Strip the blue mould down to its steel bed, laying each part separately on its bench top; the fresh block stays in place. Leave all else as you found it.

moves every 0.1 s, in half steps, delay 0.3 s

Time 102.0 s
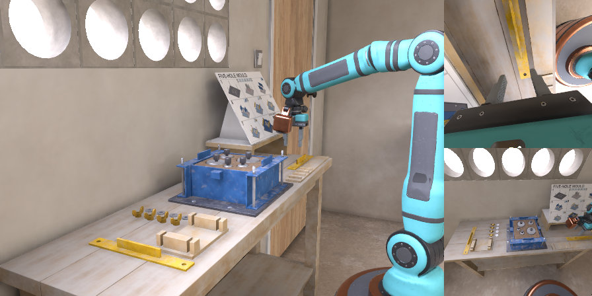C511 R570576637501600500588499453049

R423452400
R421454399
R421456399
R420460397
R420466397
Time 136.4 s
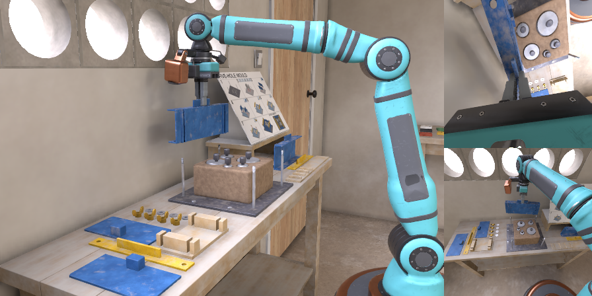C511 R483528557500600500579500438006

R484500432500544500500
R487500432500544500500
R485500434500544500500
R487504435500544500500
R485506436500544500500
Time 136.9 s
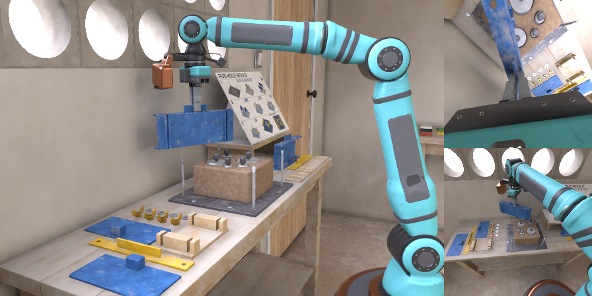C511 R480531542500600500553500415006

R486510438500546500500
R486512441500546500500
R487518445500544500500
R488524449500544500500
R491532455500544500500
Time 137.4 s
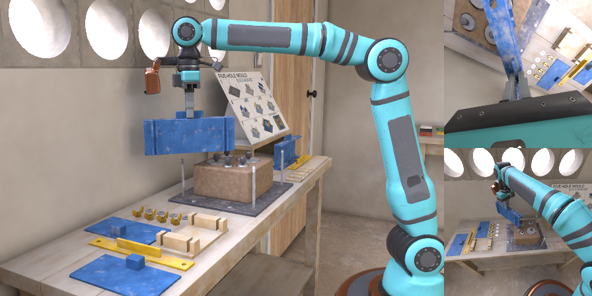C511 R476534528500600500520500402006

R493538464500544500500
R495546470500544500500
R496558477500544500500
R498574486500544500500
R501586492500538500500
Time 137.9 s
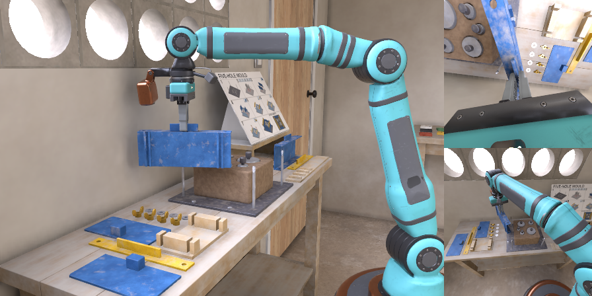C511 R473542517500600500485500401006

R503592497499528498500
R504582499499516498500
R504562502
R503538500
R503520500
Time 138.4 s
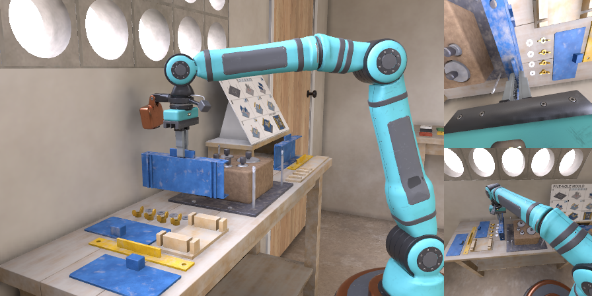C511 R472561513499600500456500410006

R503506500
hold
hold
hold
R503498500500500500520
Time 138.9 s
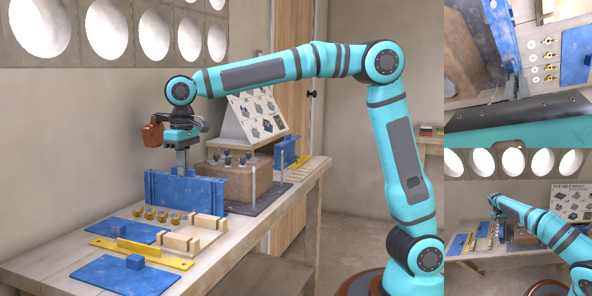C511 R472572513500600500453500412006

hold
hold
R501500502
R501492502
R503478503
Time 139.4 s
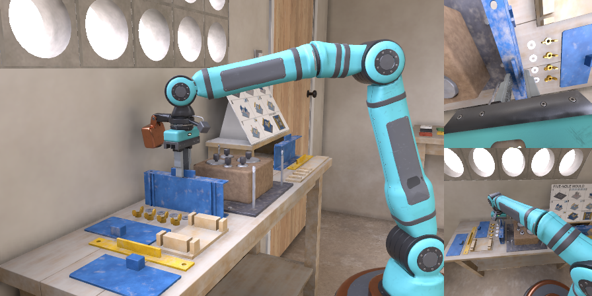C511 R472572513500600500453500412026

R504458505
R507440508500498500500
R518434524500492500500
R533438551500484500500
R551450578500476500508
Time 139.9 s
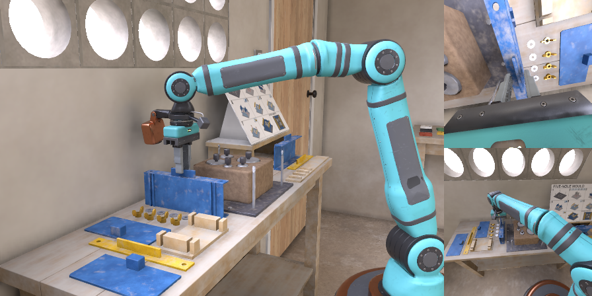C511 R472568513500600500453500412026

R562464597500468500500
R569480605500464500500
R572490609500460500500
R570500606500462500500
R566504599500464500500
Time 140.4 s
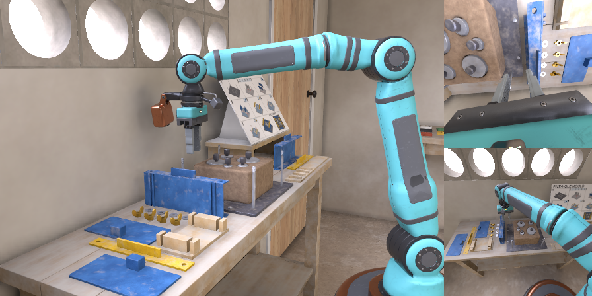C511 R481558527500600500468500405034

R553514581501472502500
R536528554503482500500
R520542530
R510552512
R504550505500500500500
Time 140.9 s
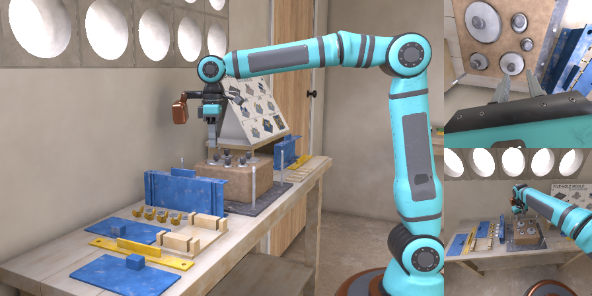C511 R494559548500600500493500400034

R503538500
R502524499
hold
hold
hold
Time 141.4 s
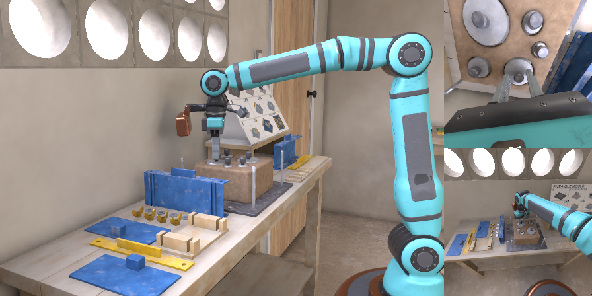C511 R495569550500600500495500400034

hold
R503496500500500500466
hold
hold
R501498502
R501494502
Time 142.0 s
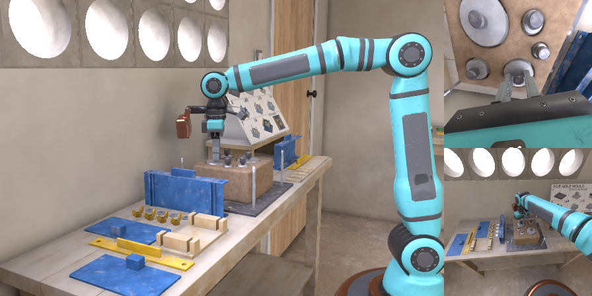C511 R495570550500600500495500400019

R501490502
R501480502
R503468500
R503448500
R503430500
R500410500
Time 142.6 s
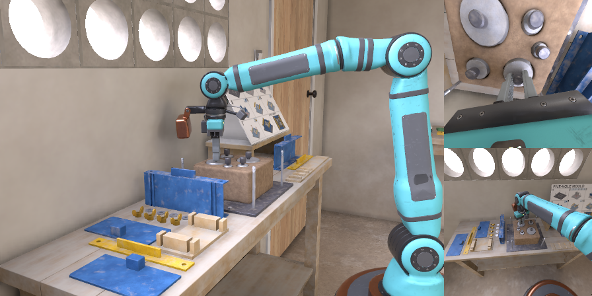C511 R495570550500600500495500400019

R502402499
R502400499
R503402500
R502400499
R502392496
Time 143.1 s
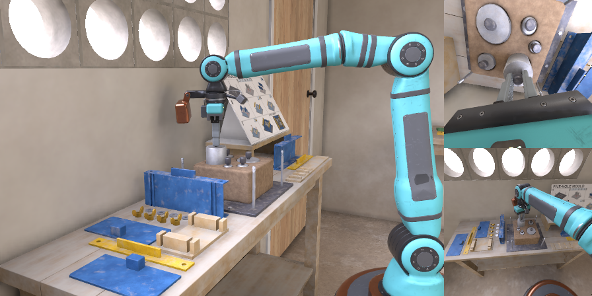C511 R495558550500600500495500400019

R506400482
R514422461501496502500
R524452432500488500500
R534478405498478501500
R540496384498468501500
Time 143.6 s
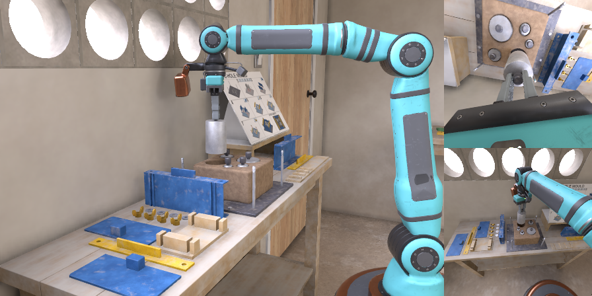C511 R495535549500600500495500400019

R544506376500462500500
R544512373500458500500
R544518373500456500500
R542522374498456501500
R541530375500456500500
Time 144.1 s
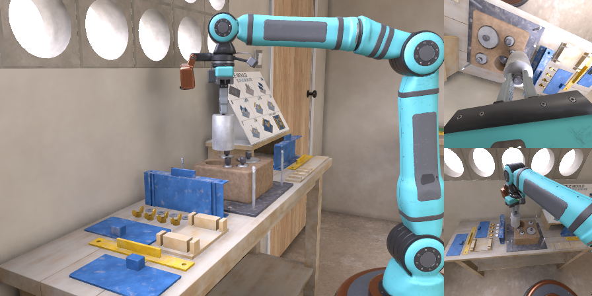C511 R501531532500600500509500400019

R536544382500456500500
R528560389500458500500
R517582409499464498500
R502600432499474498500
R492610460499482498500
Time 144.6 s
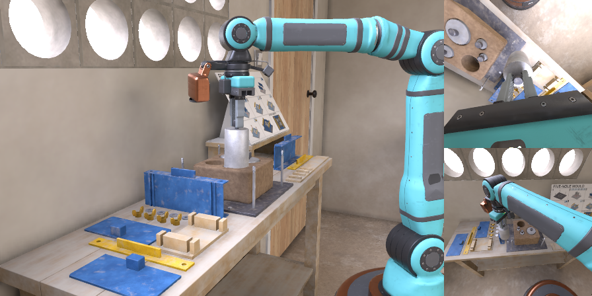C511 R510538502500600501543501410019

R489608481
R492592494
R497568500500498500500
R500544500
R501524502
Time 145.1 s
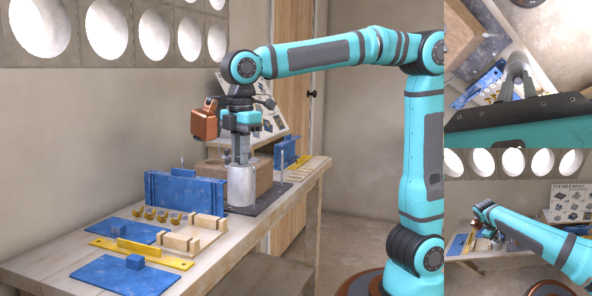C511 R511560488500600500560500420019

R501510502
hold
hold
hold
R504498502500500500515
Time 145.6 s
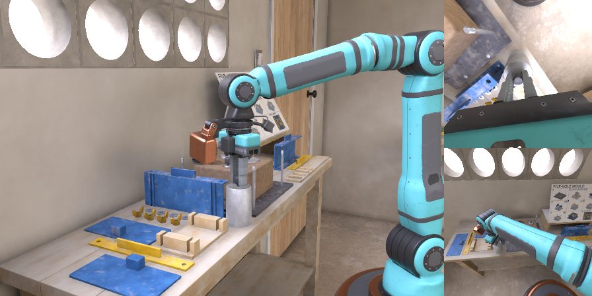C511 R510572488500600500560500420019

hold
hold
hold
R501496502
R501484502
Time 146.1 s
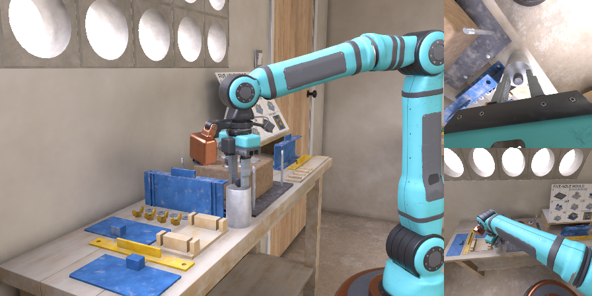C511 R511572488500600500560500420034

R501470502
R503456503
R503448510
R509456535498494501500
R511466562498488501500
R514476593500482500500
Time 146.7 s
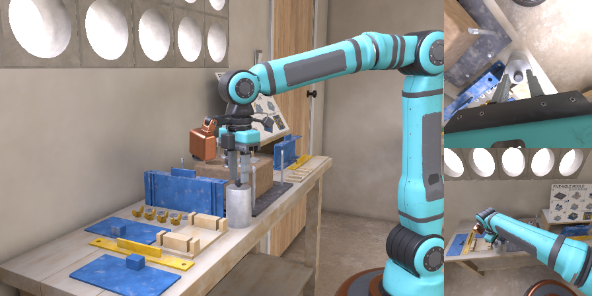C511 R510568488500600500560500420034

R517480615500476500500
R517482625500474500500
R518484629500472500500
R517482628503474500500
R516480626503472500500
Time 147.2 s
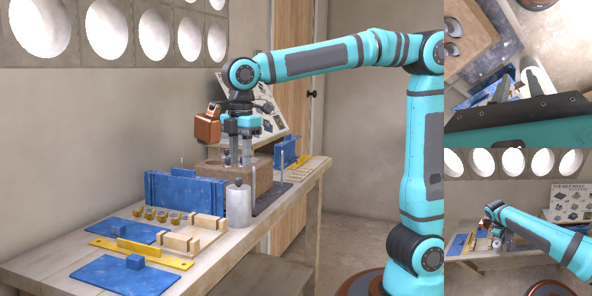C511 R512561502500600500568500426034

R514484615503474500500
R511492599500474500500
R507514570500476500500
R504536541500480500500
R503552519503486500500
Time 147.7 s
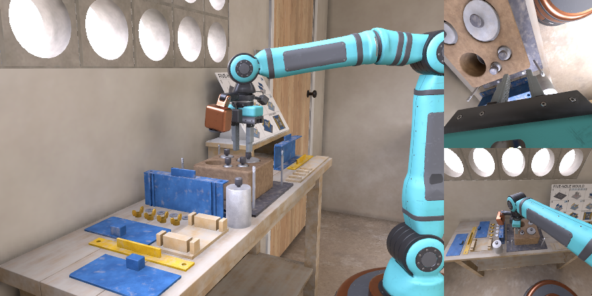C511 R515558529500600500581500442034

R502556506
R501546502
R503534500
R503518500
hold
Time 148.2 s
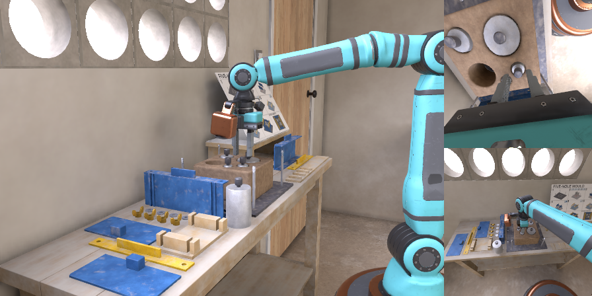C511 R515565538500600500588500453034

hold
hold
R500498500500500500466
hold
hold
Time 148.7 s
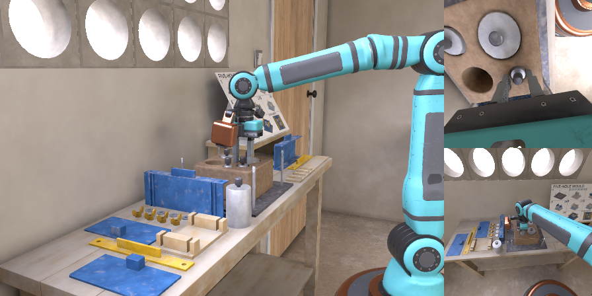C511 R515570538500600500588500453034

R503498500
R503496500
R503492500
R503484500
R503472500
R502462499
R502442499
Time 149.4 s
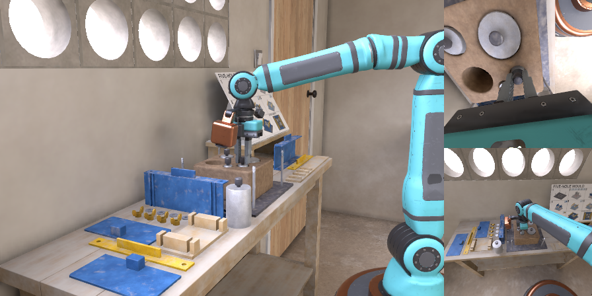C511 R515570538500600500588500453019

R500424500
R501412502
R501406502
R503404500
R503404500
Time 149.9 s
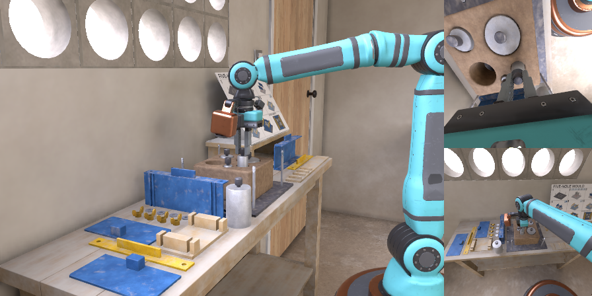C511 R515563538500600500588500453019

R505412503
R510424512
R527444538
R544460567
R562476594
